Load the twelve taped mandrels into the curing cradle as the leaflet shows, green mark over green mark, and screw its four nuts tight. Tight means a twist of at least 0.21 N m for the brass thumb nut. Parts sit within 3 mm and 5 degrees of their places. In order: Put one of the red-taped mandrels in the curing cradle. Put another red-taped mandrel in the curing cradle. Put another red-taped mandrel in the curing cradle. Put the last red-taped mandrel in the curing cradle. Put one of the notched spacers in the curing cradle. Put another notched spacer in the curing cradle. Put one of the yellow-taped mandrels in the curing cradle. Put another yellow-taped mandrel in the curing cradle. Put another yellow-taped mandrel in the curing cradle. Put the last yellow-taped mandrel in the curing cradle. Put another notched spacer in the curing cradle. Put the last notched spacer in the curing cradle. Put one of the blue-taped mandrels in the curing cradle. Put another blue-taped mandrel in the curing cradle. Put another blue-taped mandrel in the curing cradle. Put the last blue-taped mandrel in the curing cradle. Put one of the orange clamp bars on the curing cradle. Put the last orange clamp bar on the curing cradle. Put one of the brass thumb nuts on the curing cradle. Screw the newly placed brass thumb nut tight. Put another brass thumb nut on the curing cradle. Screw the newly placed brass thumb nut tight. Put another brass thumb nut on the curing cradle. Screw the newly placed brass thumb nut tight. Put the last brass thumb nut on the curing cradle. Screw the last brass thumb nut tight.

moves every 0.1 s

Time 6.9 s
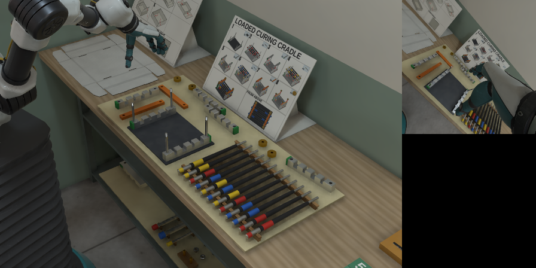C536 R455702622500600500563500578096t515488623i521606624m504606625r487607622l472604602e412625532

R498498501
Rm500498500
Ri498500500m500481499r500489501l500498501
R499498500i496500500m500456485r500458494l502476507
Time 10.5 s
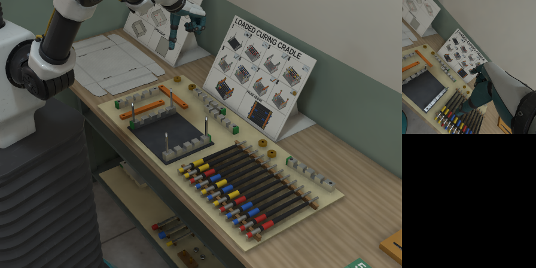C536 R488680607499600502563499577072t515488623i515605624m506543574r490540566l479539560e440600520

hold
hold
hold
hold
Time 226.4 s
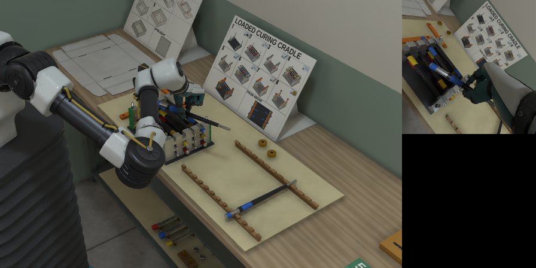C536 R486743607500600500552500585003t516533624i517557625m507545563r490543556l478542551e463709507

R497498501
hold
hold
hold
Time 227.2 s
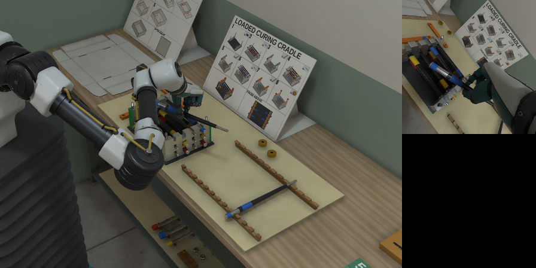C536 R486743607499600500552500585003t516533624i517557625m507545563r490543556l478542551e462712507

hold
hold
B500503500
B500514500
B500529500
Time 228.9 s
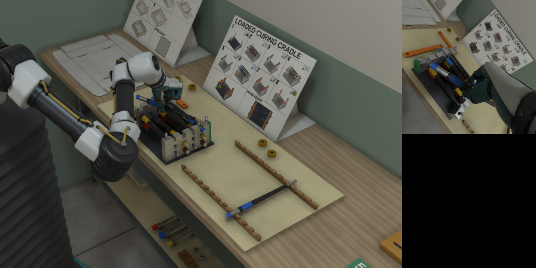C536 R470743615500600500553500585003t516533624i517557625m507545563r490543556l478542551e446713517

hold
R497498503500501500500
R494498507500503500500
R490498511500505500500
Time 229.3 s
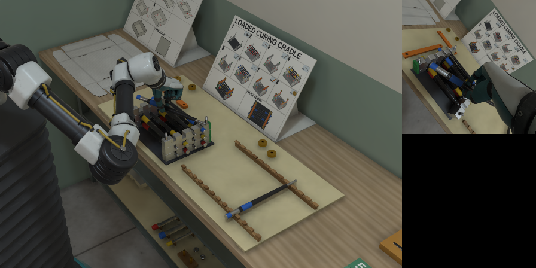C536 R470743616500600500554500584003t516533624i517557625m507545563r490543556l478542551e443719520

R489498513500507499500
R487498515500509499500
R485498516499511500500
R483499517499513500500
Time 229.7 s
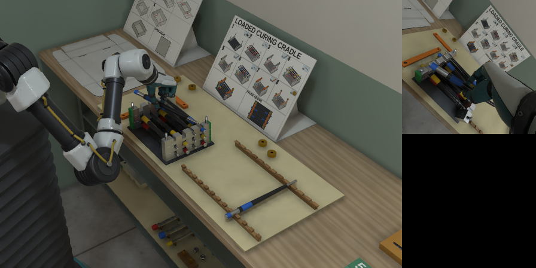C536 R465743622500600501564500577003t516533624i517557625m507545563r490543556l478542551e426741542

R483501518499514499500
R484505516500513499500
R486508513500512500500
R491510508499509500500
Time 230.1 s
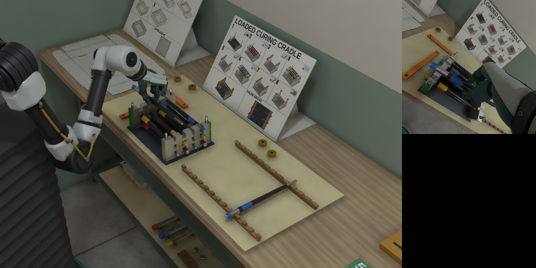C536 R459746628500600501577500563003t516533624i517557625m507545563r490543556l478542551e405749564

R495510504499507499500
R497506502
R498502500
R499498500500500500500
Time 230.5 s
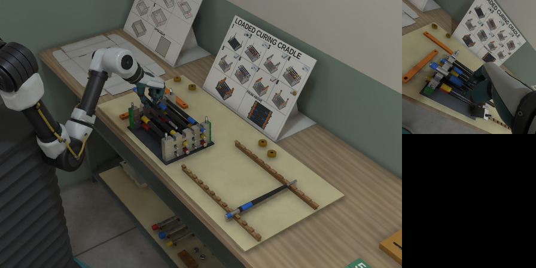C536 R458749629500600500581500559003t516533624i517557625m507545563r490543556l478542551e399750567

R499498500
hold
hold
hold
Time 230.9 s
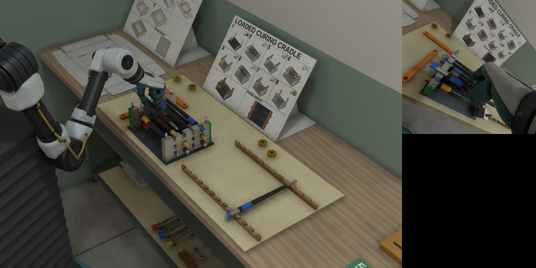C536 R458749629500600500581500559003t516533624i517557625m507545563r490543556l478542551e399750567

hold
hold
R499497499
hold
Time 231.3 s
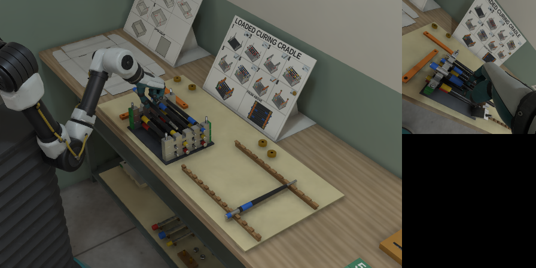C536 R458749629500600500581500559003t516533624i517557625m507545563r490543556l478542551e399750567

R499497499
hold
hold
R498505499500499500500
R498514499500498500500
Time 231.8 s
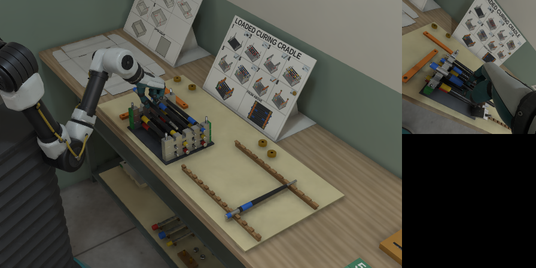C536 R458750629500600500581500559003t516533624i517557625m507545563r490543556l478542551e399750566

R498521499
R499522500501499500500
R498521500
R499517500
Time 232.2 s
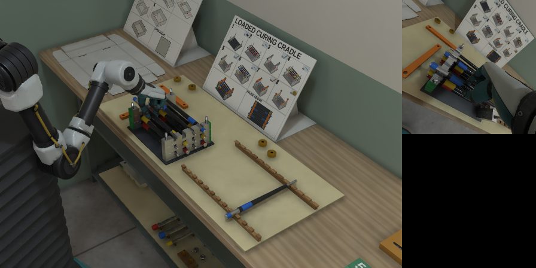C536 R458759629500600500580500560003t516533624i517557625m507545563r490543556l478542551e397752560

R499511500
R499507500
hold
hold
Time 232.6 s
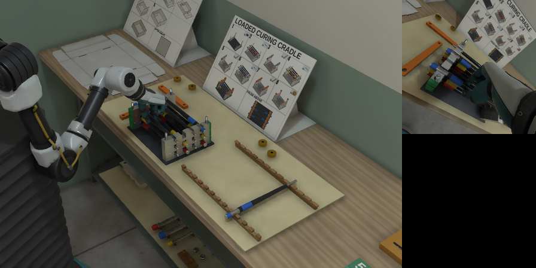C536 R458763629500600500580500560003t516533624i517557625m507545563r490543556l478542551e396752558

hold
R499499500t501510497i501492497
Rt500503499i500497499
Rt500499500i500501500
Rt500497500i500503500
Rt500497500i500503500
hold
Rt499500500i499502500m500500502r500499502l500499501
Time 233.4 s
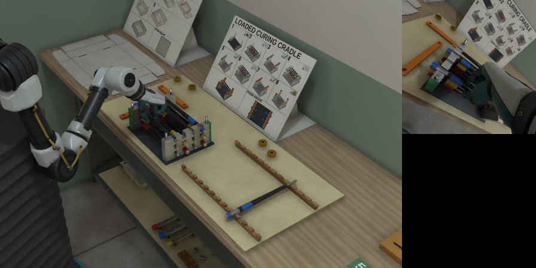C536 R458763629500600500580500560008t516530624i516561626m507545563r490543556l478542551e396752558

Ri499502500m500498506r500500504l501497503
Rm500499504r500499504l500499504
Rm500499507r500497504l501499503
Rr500498504l500501504
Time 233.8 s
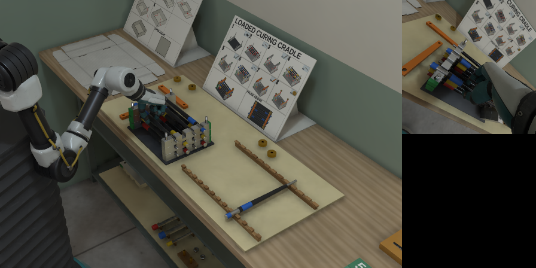C536 R458763629500600500580500560008t515530624i516563626m507544568r490541560l478540554e396752558

R499498500t500501500i500499500m500500505r500499505l501499505
R499491500
R501483499500501500500m500500502
R510477493500504500500r500500501
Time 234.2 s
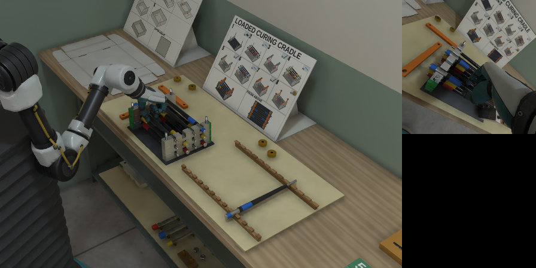C536 R458760629500600501580500560007t515531624i516562626m507544573r490540565l479539559e397752559

R522477486499509500500
R534481477500513500500
R541486471500516500500
R543490467500518500500
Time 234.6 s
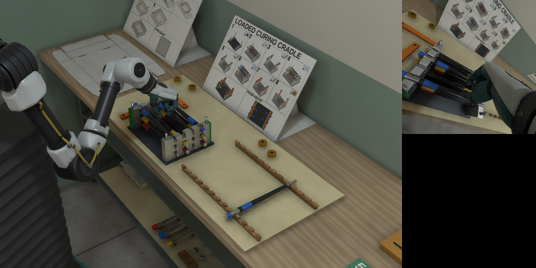C536 R471753620500600500589500546006t515531624i516562626m507543574r490540566l479539559e414748551

R541492467500520500500
R539494468500520499500
R536495469499520499500
R534496469499520500500
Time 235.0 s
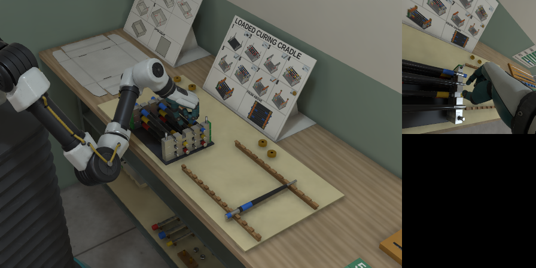C536 R488751607500600500598500519006t515531624i516562626m507543574r490540566l479539559e431737537

R534497468500520500500
R533498468500520499500
R531497469500519499500
R530498468500520500500
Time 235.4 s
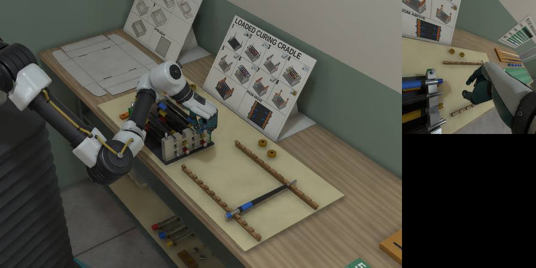C536 R502751594500600500600500491006t515531624i516562626m507543574r490540566l479539559e441725527

R530498467500520500500
R529500466499520500500
R528500465499519500500
R528501464499520499500
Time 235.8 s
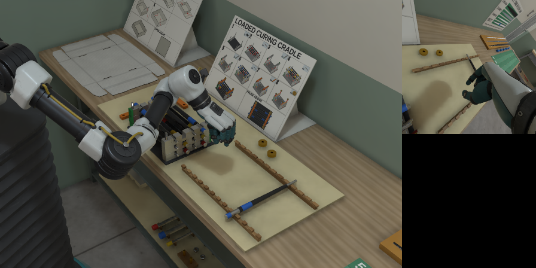C536 R514751582499600500594500467006t515531624i516562626m507543574r490540566l479539559e447715521

R528502462500520499500
R528505461500520500500
R528507458500520500500
R527513457500519500500
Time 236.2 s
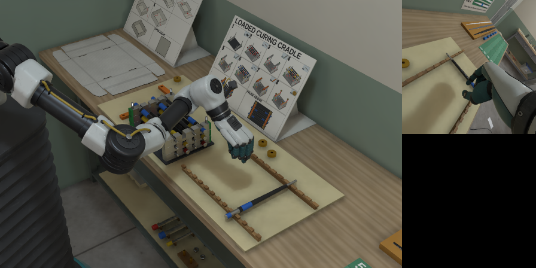C536 R527754564499600500579501438006t515531624i516562626m507543574r490540566l479539559e450710521

R526517457499518499500
R521522464499516499500
R515526473499513499500
R507524484499509499500
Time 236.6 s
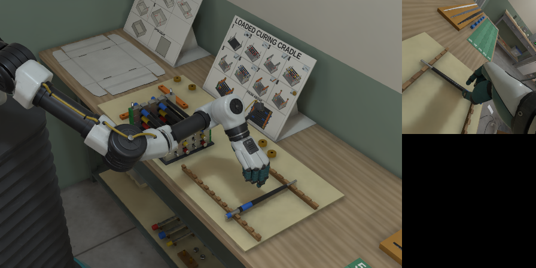C536 R537763548500600500563500422006t515531624i516562626m507543574r490540566l479539559e450714527

R502520493499506500500
R499510499
hold
R498498500500500499500
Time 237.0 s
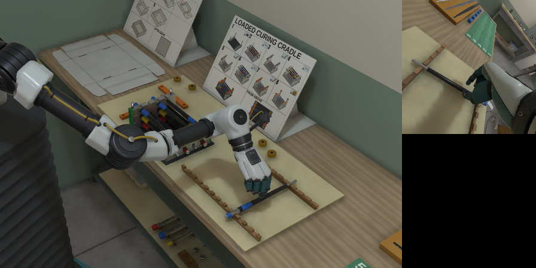C536 R538769547499600499558500419006t515531624i516562626m507543574r490540566l479539559e449718532

hold
hold
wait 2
R499505499
R500511498
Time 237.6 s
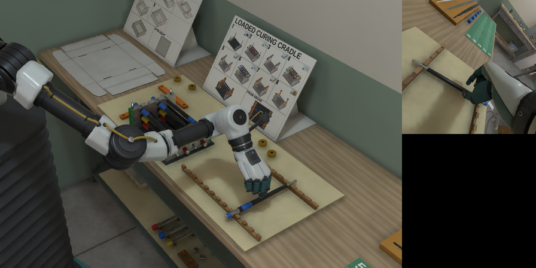C536 R538770546500600500558500419006t515531624i516562626m507543574r490540566l479539559e449718532

R499516498
R499515499
R498512500
R498506500
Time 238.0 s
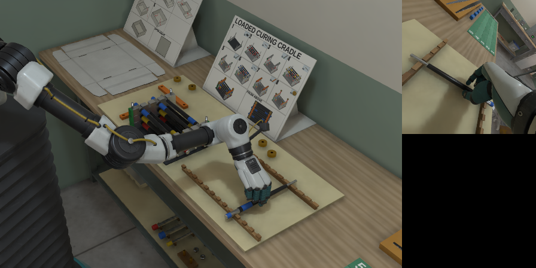C536 R539777546499600500558500419007t515531624i516562626m507543574r490540566l479539559e448721536

R498501500500500499500
hold
hold
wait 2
Rt499505500i500495500
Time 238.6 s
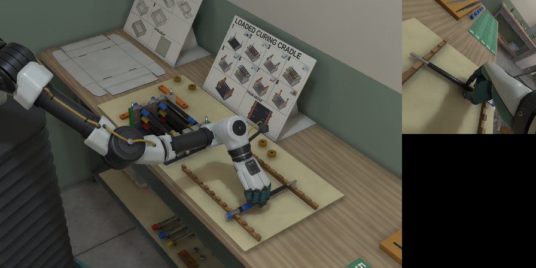C536 R538777546500600500558500419007t515531624i516562626m507543574r490540566l479539559e447721536

Rt500505500
Rt500501500i501494500
Rt500503499i500497499
Rt501508497i501492497m500500499r500500499l500500499
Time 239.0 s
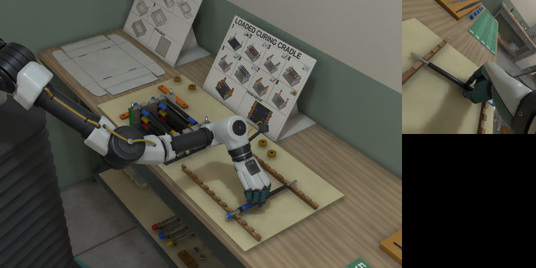C536 R538777546500600500558500419004t515532625i516559626m507543574r490540566l479539559e447721536

Rt501514496i502489496m500500497r500500497l500500497
Rt501515495i502487495l501500497
Rt501514496m500500497r500500497
Rm500500497r500500497l501501497
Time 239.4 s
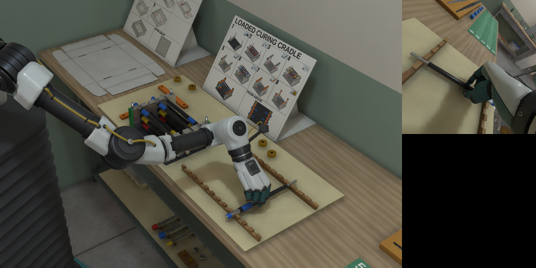C536 R538778546500600500558500419001t515534624i516558625m507544571r490540563l479539557e447721536

Rm500500497
Rm500500497r500500497
Rm500500497r500501497l500500498
hold
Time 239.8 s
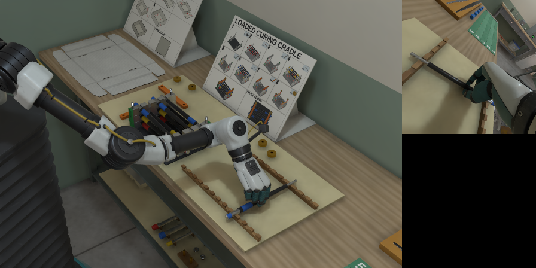C536 R538778546500600500558500419002t515534624i516558625m507544567r490540559l479540554e447721536

R498496500m500500497r500501497l500501498
hold
hold
Rm500501498r500501499l500501499
hold
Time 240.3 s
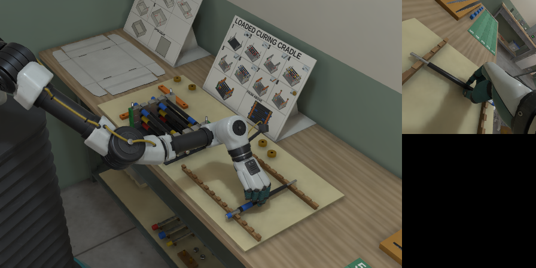C536 R538777546500600500558500419002t515534624i516558625m507545563r490542556l478541551e447721535

R499496499
R498489500
R498480500500499500500
R498469502500496500500
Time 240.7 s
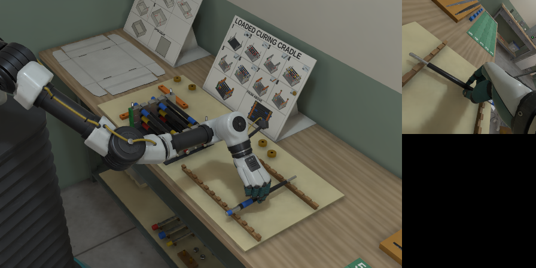C536 R538773546500600500559500419002t515534624i516558625m507545563r490542556l478542551e448720533

R496460505500492500500
R492454514500487500500
R487453523500484500500
R482460532500482500500
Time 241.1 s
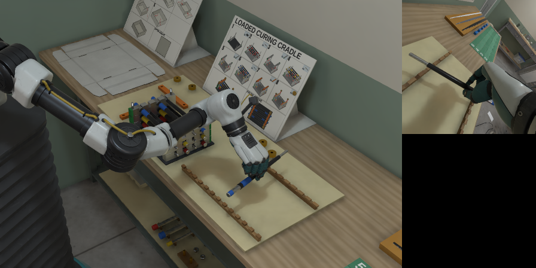C536 R535756553501600499573499432002t515534624i516558625m507545563r490542556l478542551e451709521

R478469538500481501500
R477477540501480501500
R477483538501480501500
R476486538500480501500
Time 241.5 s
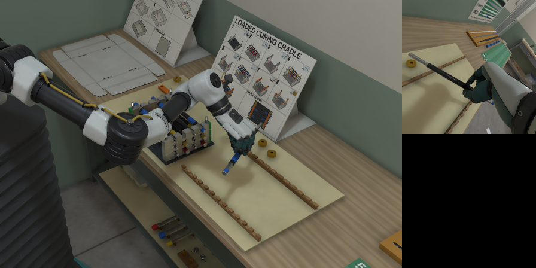C536 R526748568500600499589499455002t515534624i516558625m507545563r490542556l478542551e453698515

R476490537500481500500
R475492537501481500500
R474494535501480500500
R474495534500480500500
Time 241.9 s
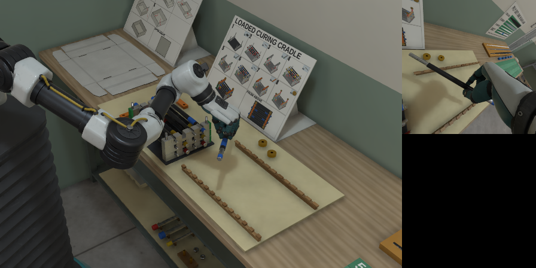C536 R516745583501600500598499481002t515534624i516558625m507545563r490542556l478542551e452702515

R473496534500480500500
R472497534500481501500
R471498533500481500500
R470499533501481500500
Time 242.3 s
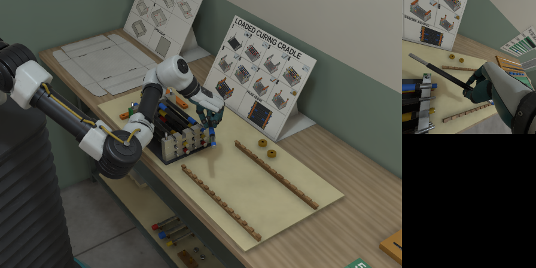C536 R504745596501600500600500509002t515534624i516558625m507545563r490542556l478542551e447715521

R468499533501480500500
R466499533500481500500
R464499533500481500500
R461500534500481500500
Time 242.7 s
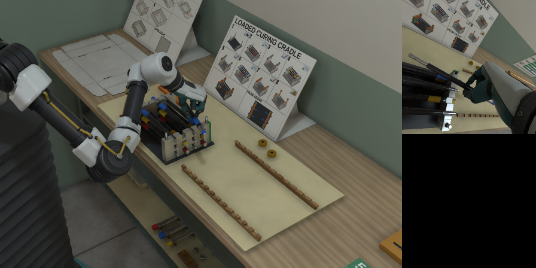C536 R490745609501600500594500535002t515534624i516558625m507545563r490542556l478542551e439730532

R460501533500481500500
R460502531500483500500
R465502526500487500500
R473504519500491500500
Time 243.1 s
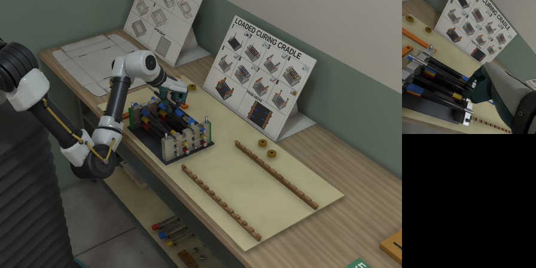C536 R475747621501600500584499555002t515534624i516558625m507545563r490542556l478542551e424743548

R482505512500494500500
R490503506
R496500501500499501500
hold
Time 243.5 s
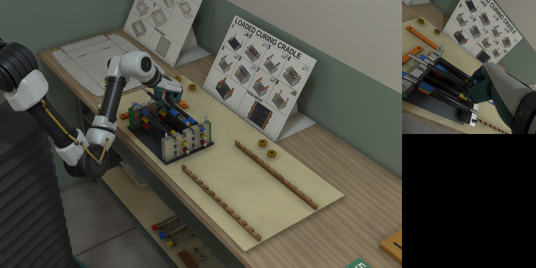C536 R472749623500600500581500558002t515534624i516558625m507545563r490542556l478542551e419746552

hold
hold
R498497501
hold
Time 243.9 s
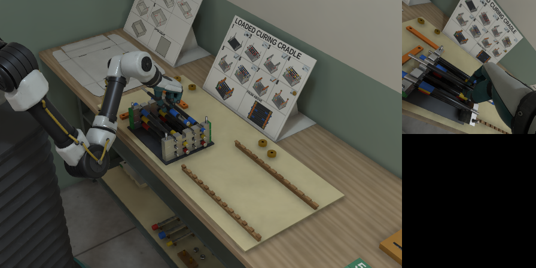C536 R472749623500600500581500558002t515534624i516558625m507545563r490542556l478542551e419745552

Rt503514496i502488496r499501499
hold
hold
hold
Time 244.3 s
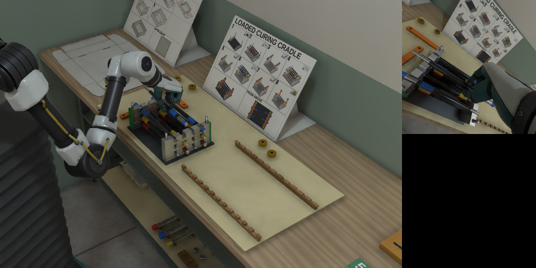C536 R472749623500600500581500558002t516534624i516558626m507545563r489543556l478542551e419745552

R499498500
R499499500
hold
hold
hold
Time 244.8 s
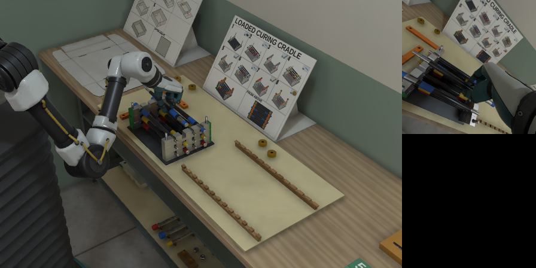C536 R472749623500600500581500558002t516534624i516558626m507545563r489543556l478542551e419745552

R498506500500498499500
R498514500500497499500
R499520500t501513496
R499521500
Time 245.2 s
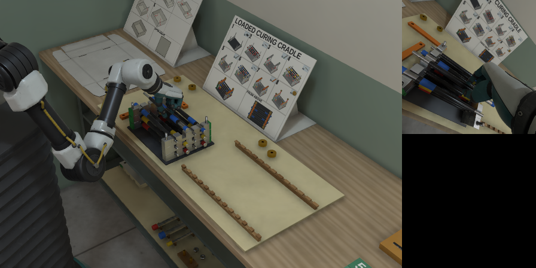C536 R472756624500600500580500560002t516534624i516558626m507545563r489543556l478542551e417747550

R499520500
R499517500
R499512500
R498506500
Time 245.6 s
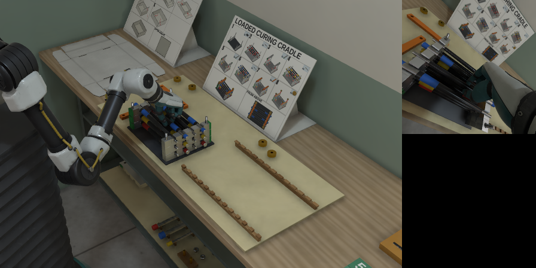C536 R472763623500600500580500560002t516534624i516558626m507545563r489543556l478542551e413748547

R499501500
R499499500
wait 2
R499499500t500507498i501493498
Rt500499500i500499500
Rt500498500i500502500
Rt500496500i499504500
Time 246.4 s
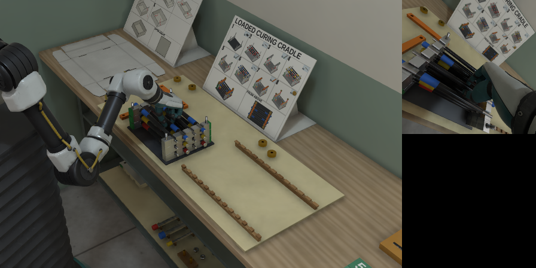C536 R472763623501600500580500560004t516533625i516559626m507545563r489543556l478542551e413748547

hold
hold
Ri500501500m500499505r500499504l500498504
Rm500499504l500499503
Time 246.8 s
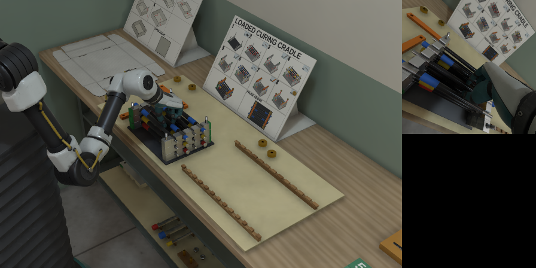C536 R472763623501600500580500560008t515530625i515563626m507544564r490542557l478541552e413748547

hold
Rm500500502r500500502l501500502
Rr500500502
Rt499500500m500500502
Rm499500502r500499501l500500501
R499494500r500499501l500499501
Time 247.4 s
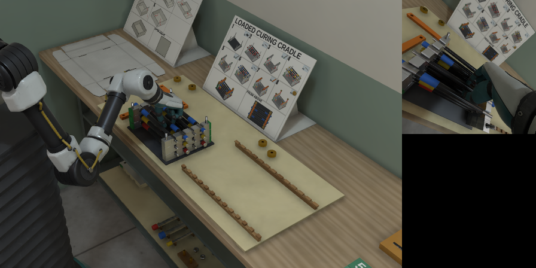C536 R472763623501600500580500560008t515530624i515563626m507544569r490541561l478540556e413748547

R499487500
R499482501t501500500m500500502r500500501l501500501
R499483501m500500502r500500502l501500502
R499487500m500500502
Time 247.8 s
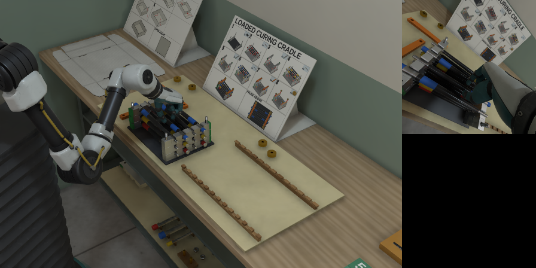C536 R472758624501600500580499560008t515530624i515563626m506543571r490541563l479540557e415747549

R499493500m500500502r500500502l500500502
Rm500500502r500500502
Rm500500502l500500501
Rm500500502
Rt499499500i500502500m500500502
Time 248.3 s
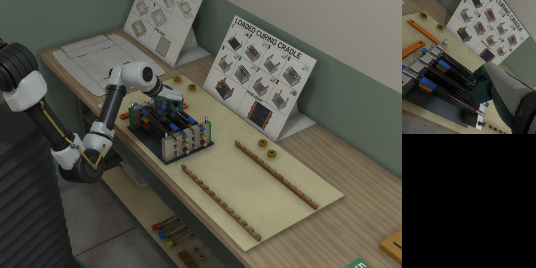C536 R472757623501600500580500560008t515530624i515563626m506543574r490541566l478539559e416747549

Rt499490502i500513502m499501511
Rt499475502i502526502m498514535
Rt500465499i505535499m499537546
Rt501468496i507529496m499558537
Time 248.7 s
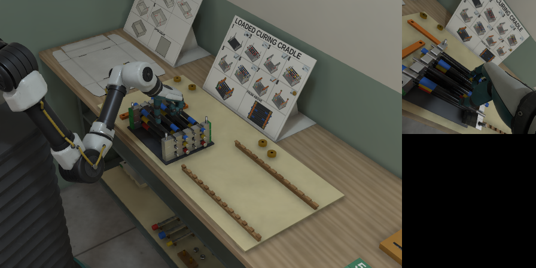C536 R472757624500600500580500560063t515502626i519594627m504566617r490541566l478539559e416747549

Rt501480496i506517496m502549516
Ri504507498
Rm501510500
Rm500504500
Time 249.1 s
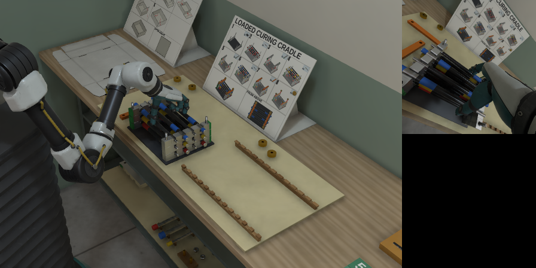C536 R472757624500600500580500560096t515488623i524606624m506606626r490541566l478539559e416747549

hold
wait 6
R499494510t500517502i500485501m500489500
R499490522t500518502i500484501m500488500
R498490537t500516501i500487500m500489500
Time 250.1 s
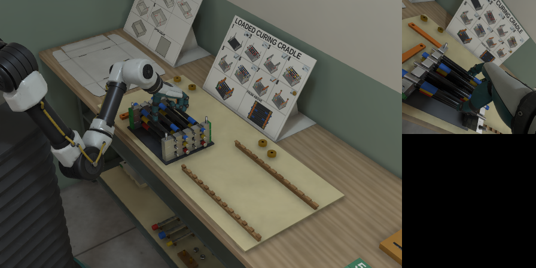C536 R472755627500600500580500560080t515500624i524593625m506598626r490541566l478539559e415747555

R498493547t500512500i500488500m500488500
R499495554t500514500i500487500m500488500
R499496557t500515500i500487500m500488500
R499497557500501500500i500489500m500488500
